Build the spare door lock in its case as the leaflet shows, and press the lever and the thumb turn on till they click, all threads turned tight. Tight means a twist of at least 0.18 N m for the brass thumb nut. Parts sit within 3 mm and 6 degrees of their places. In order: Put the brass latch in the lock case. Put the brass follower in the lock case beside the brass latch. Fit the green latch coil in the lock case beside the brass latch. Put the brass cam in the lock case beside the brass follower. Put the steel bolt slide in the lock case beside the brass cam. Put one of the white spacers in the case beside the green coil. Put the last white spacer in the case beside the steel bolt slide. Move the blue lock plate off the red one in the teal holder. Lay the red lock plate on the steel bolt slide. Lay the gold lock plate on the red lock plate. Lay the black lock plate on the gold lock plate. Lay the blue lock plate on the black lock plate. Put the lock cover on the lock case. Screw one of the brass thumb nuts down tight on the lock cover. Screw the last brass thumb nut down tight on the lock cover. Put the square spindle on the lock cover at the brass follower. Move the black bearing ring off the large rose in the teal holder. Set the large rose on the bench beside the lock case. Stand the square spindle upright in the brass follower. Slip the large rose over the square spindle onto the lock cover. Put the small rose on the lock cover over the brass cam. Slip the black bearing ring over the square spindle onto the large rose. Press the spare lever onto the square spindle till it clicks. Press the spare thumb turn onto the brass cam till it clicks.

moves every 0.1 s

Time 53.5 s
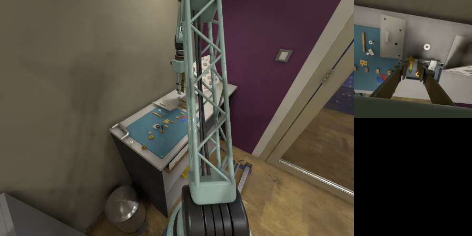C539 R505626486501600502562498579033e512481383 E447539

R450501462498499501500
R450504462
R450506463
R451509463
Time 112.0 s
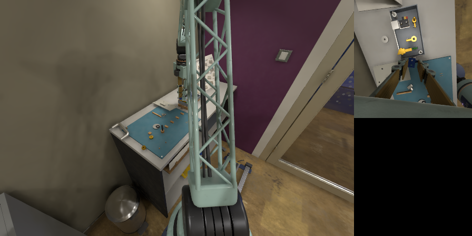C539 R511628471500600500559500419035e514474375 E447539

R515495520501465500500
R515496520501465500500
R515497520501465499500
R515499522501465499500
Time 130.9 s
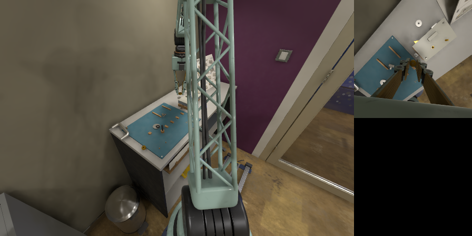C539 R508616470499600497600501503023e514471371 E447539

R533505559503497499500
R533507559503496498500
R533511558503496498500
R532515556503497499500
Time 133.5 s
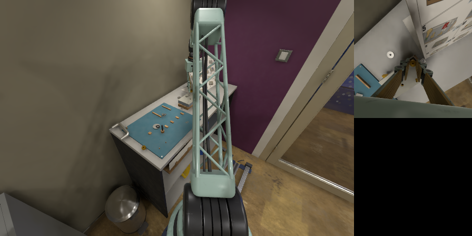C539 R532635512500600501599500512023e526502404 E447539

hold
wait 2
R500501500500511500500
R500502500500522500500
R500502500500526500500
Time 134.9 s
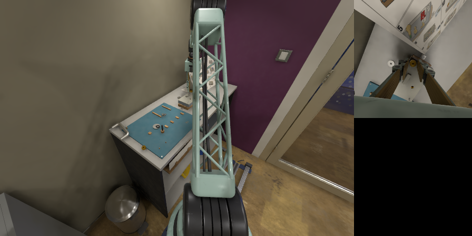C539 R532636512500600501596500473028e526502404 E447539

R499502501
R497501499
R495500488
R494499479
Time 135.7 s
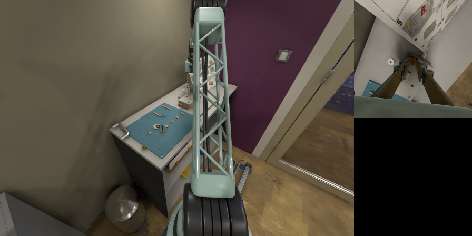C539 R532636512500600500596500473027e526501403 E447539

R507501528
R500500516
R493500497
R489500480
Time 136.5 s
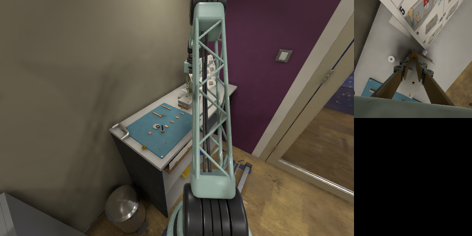C539 R531636507501600501596500473026e525498401 E447539

R510500520
R510501529
R507501527
R500501516
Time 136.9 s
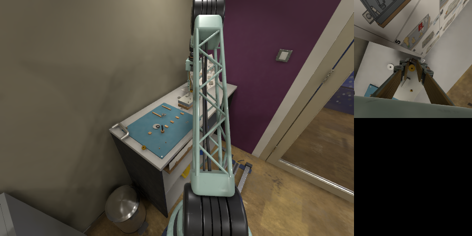C539 R533636516500600499596500473026e527507407 E447539

R493501497
R489500480
R490498471
R493499472
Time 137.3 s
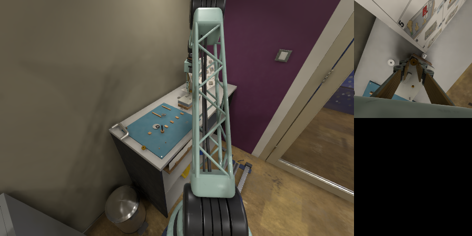C539 R530636509501600500596500473027e525502403 E447539

R500499485
R506499502
R511501520
R510501529
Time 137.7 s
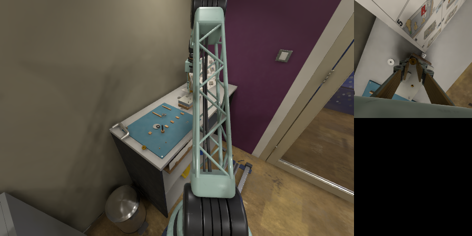C539 R533636512500600500596500473027e526501403 E447539

R506501527
R500501516
R493501497
R489500480
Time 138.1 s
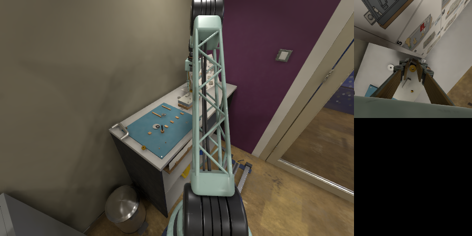C539 R532637515500600499596500473027e526508408 E447539

R490498470
R493498471
R500498485
R506499503
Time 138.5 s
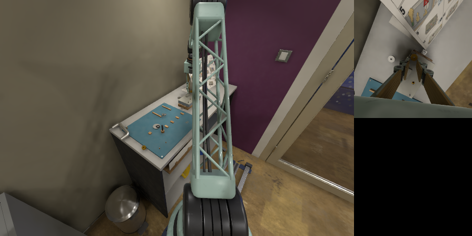C539 R531636507501600501596500473026e525498401 E447539

R511501520
R510501529
R506501527
R500501516
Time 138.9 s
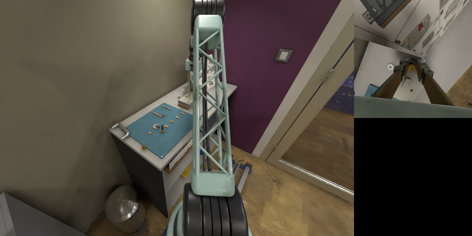C539 R533636517500600499596500473026e527507407 E447539

R493501497
R489500480
R490499470
R493499471
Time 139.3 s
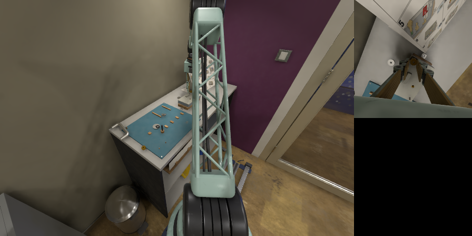C539 R531636510501600500596499473027e525502403 E447539

R500499485
R506499503
R511501520
R510501529
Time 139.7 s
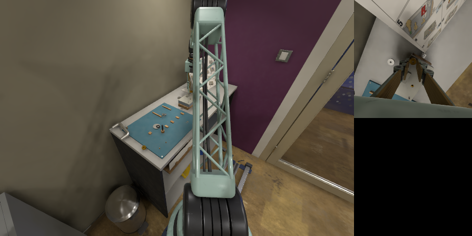C539 R533636512500600500596500473027e526501403 E447539

R506501527
R500501516
R493500496
R489500480
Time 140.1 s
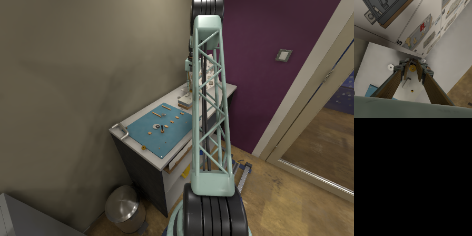C539 R532637516500600499596500473027e526507407 E447539

R490498471
R493499472
R500499484
R506499502
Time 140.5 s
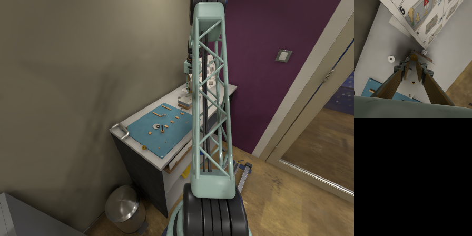C539 R531636507501600501596500473026e525498401 E447539

R510501520
R510501529
R507501527
R500501516
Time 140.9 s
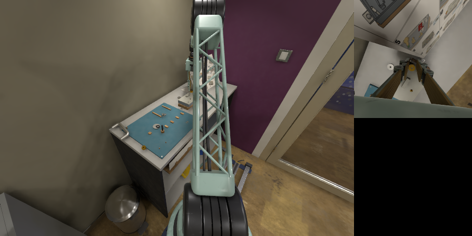C539 R534636517500600499596500473026e527507407 E447539

R493501497
R489500480
R490498470
R492498471
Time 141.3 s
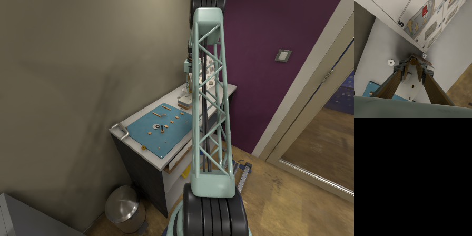C539 R530636509501600500596500473027e525502403 E447539

R500499485
R507499503
R511501520
R510501530
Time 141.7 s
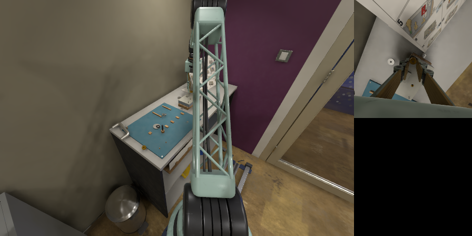C539 R532636512500600500596500473027e526501403 E447539

R507502528
R500501517
R493500497
R489500480
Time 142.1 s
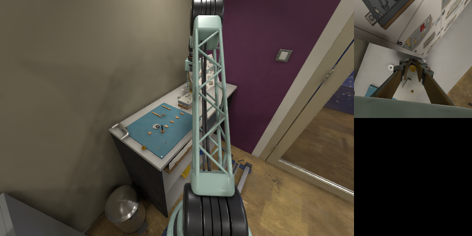C539 R532636516500600499596500473027e526508407 E447539

R490498469
R492499470
R499500484
R506500500
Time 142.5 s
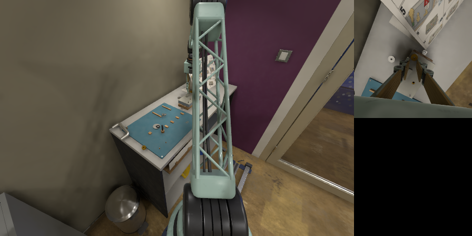C539 R530636507501600501596500473026e525498401 E447539

hold
R503500502
hold
R502500501
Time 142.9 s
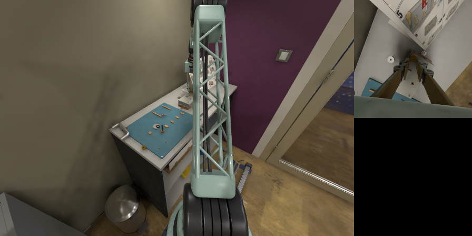C539 R531636507500600500596500473027e526500402 E447539

R503500503
R506500516
R510500530
R507501529
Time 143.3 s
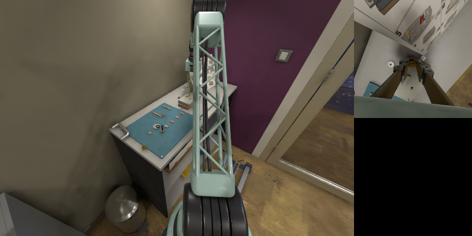C539 R533636513499600499596500473027e527505406 E447539

R501501517
R495501498
R490500482
R494498483
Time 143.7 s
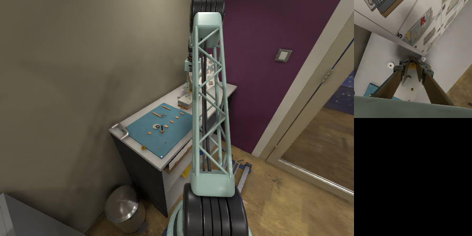C539 R531636513501600500596499473027e526505406 E447539

R499499491
hold
hold
hold
R500500500500500500492
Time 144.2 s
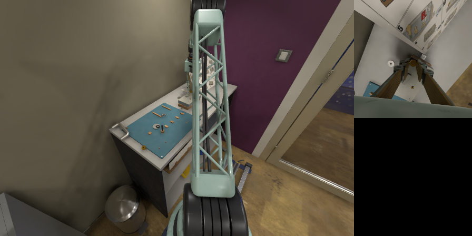C539 R532636512500600500596500473026e526503404 E447539

R500500500500502500500
R500500500500511500500
R500500500500521501500
R500500500500526501490
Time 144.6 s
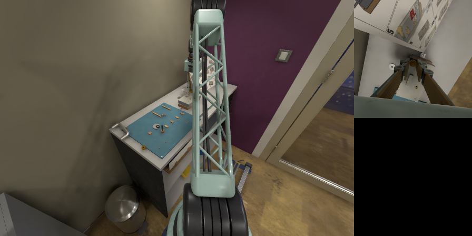C539 R532636512500600500591500458024e526503404 E447539

R500500500500527500500
R499500500500526500500
R499500500500524500500
R500500501500516500500
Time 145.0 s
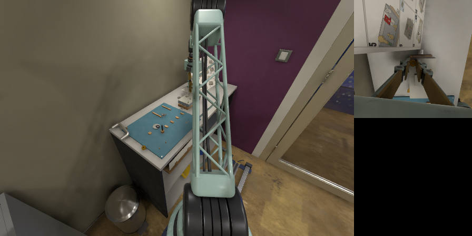C539 R532636512500600500568500427023e526503404 E447539

hold
hold
hold
hold
R500500500501508500500
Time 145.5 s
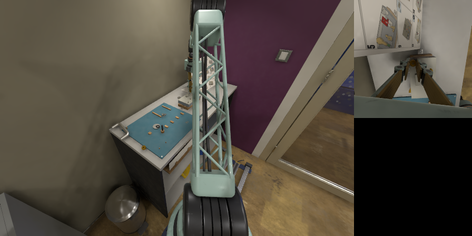C539 R532636512500600500564499423023e526503405 E447539

R500500500501515500500
R499500500500518501500
R499500501499517501500
R500500501500511500500
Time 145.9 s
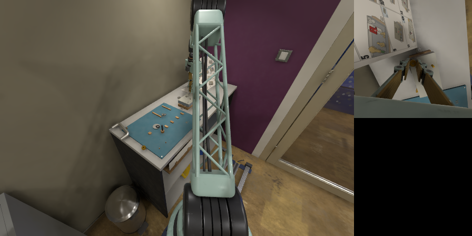C539 R532636512500600499544499410024e526503405 E447539

R500500500500505500500
hold
hold
hold
R499500500500500500516
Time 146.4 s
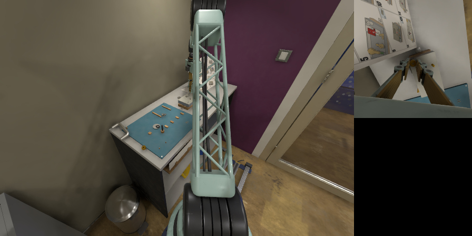C539 R532636512500600500542500409024e526503404 E447539

R500499500
R499492500
R499485497
R493480487500499499500
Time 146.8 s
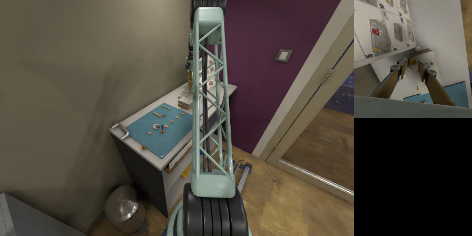C539 R531632511500600500543500410040e526502403 E447539

R486480476501499499500
R478481461501498499500
R473484450501498498500
R469488445501498498500
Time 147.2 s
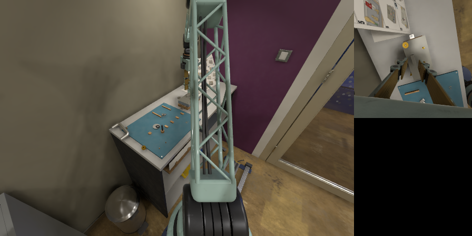C539 R521625493502600503545502411040e520486389 E447539

R468491444500497498500
R469494444499497498500
R468495444499498499500
R468496443500498499500
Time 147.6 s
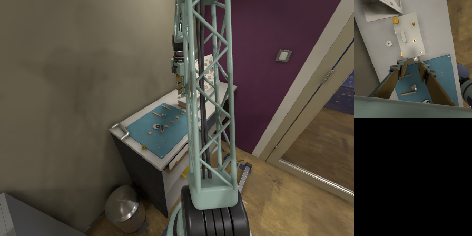C539 R507622469505600507548503413040e512470370 E447539

R468497443499497499500
R468499444499497499500
R469500444499498498500
R469500443499498498500
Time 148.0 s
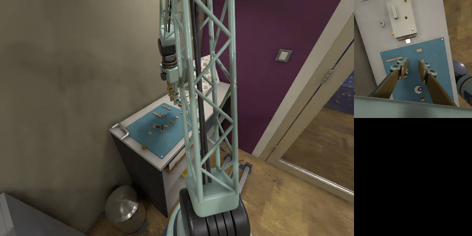C539 R493622444509599510552504415040e505460352 E447539

R468501444499497499500
R468502444499497499500
R468504444499497499500
R469504444499498499500
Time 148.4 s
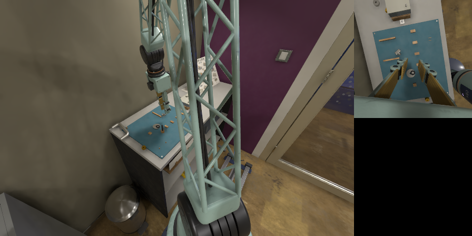C539 R479623419511599513556505417040e498453336 E447539

R469505444499498500500
R468507444500497500500
R469508444499497500500
R469509446499498500500
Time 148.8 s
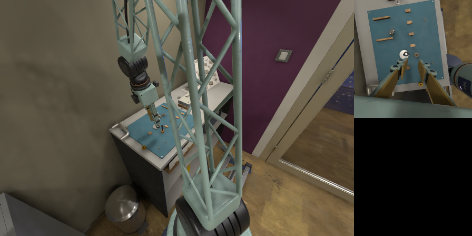C539 R467625398513598516559506419040e493449322 E447539

R471511449499498500500
R472514451499498500500
R473517452498498500500
R477521458498498500500
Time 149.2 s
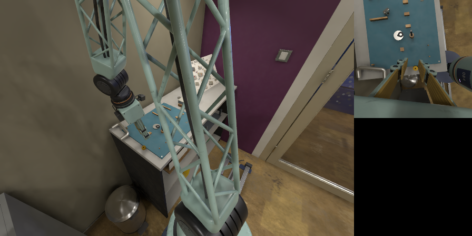C539 R454631376514597519561507421040e485449314 E447539

R483524469
R490524482498499501500
R496521494
R500514501
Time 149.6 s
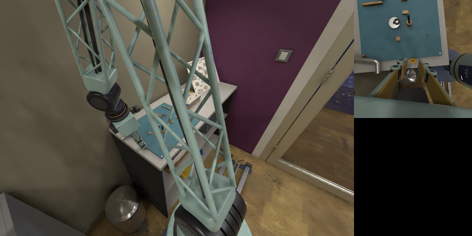C539 R449640368515597520563506422040e475452316 E447539

R501509502
R501504500
hold
hold
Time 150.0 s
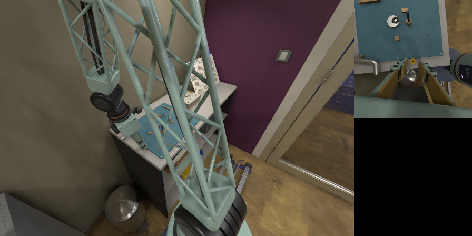C539 R450642368514597518562506422040e474453319 E447539

hold
hold
R500499500499497499500
R499498500499493499500
R499497499498487498500
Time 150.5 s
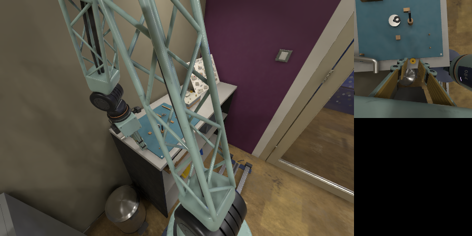C539 R450642368514597518566504425040e475453318 E447539

R499496499497481497500
R499495499496478495500
R499494499496476494500
R498494499496475494500
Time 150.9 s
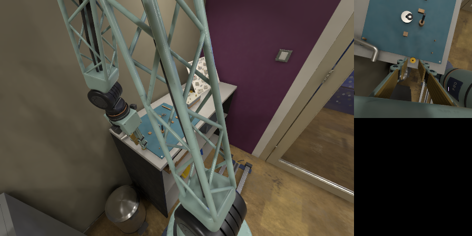C539 R449640367515597517587496450040e476452317 E447539

R498495500497476495500
R499499500498480495500
R501503500499485496500
R501507501499491498500
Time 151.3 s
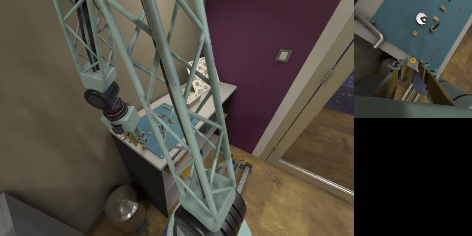C539 R449639367516597519597488479040e475452316 E447539

R502509502500497499500
R501507502
R500504501
hold
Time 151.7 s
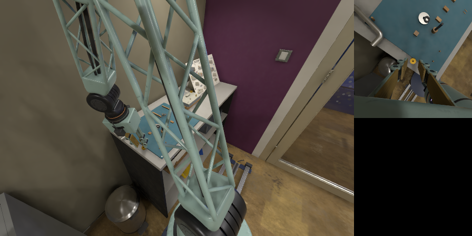C539 R449642368517597519598487482040e473453318 E447539

hold
hold
hold
hold
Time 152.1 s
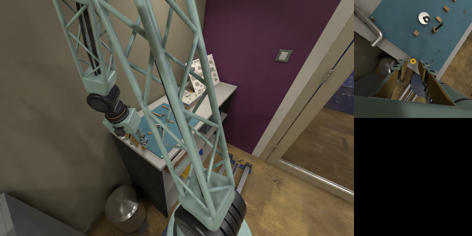C539 R449642368516597519597487482040e473453318 E447539

R501506501500501500495
R502512503500502499500
R503514504
R503512502500501500500
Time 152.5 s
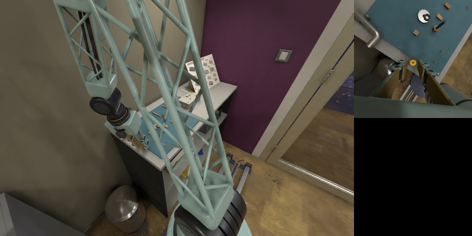C539 R450647369518597518597486480035e469456322 E447539

R502509501
R500506501
R501502500
R501501500
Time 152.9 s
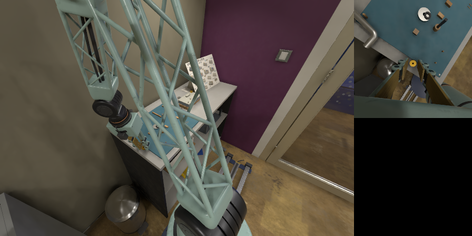C539 R451649369517597518597486480035e467457325 E447539

hold
hold
R500500500500500500483
hold
hold
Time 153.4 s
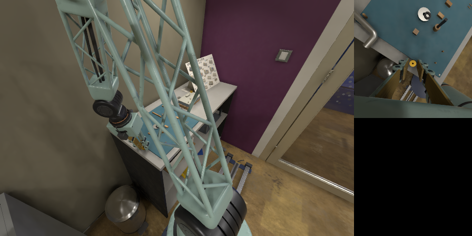C539 R451649369517597519597486480025e467457325 E447539

hold
hold
hold
R500500500500500500492
hold
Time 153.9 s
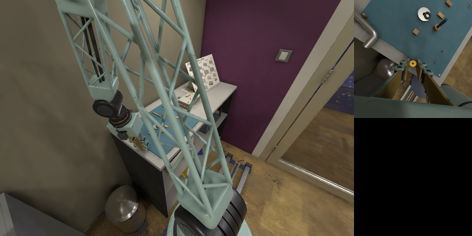C539 R451649369517597519597486480024e467457325 E447539

hold
R500492500
R501482502
R507472509499499501500
